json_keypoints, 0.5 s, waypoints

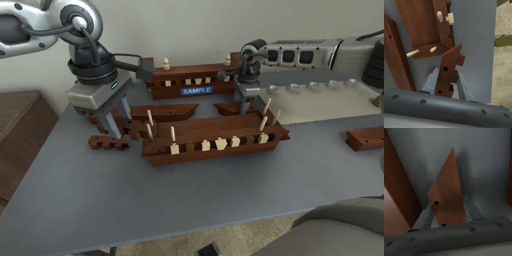R 489 -397 828, 0 0 -100, 96 -28 0, 59. L 418 9 963, 0 0 -100, -78 62 0, 39. Base. Head -24 46. Camera 114 -33 1226, 64 -28 -72, -41 -91 0
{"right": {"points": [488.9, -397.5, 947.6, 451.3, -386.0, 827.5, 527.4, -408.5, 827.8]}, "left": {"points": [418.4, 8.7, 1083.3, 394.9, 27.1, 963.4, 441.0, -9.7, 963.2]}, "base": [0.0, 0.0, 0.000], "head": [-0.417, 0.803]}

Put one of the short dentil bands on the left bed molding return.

{"right": {"points": [488.9, -397.7, 947.6, 456.1, -387.6, 827.5, 522.6, -407.3, 827.8]}, "left": {"points": [439.1, -27.3, 1088.9, 435.3, -3.0, 968.9, 442.4, -51.6, 968.9]}, "head": [-0.416, 0.803]}
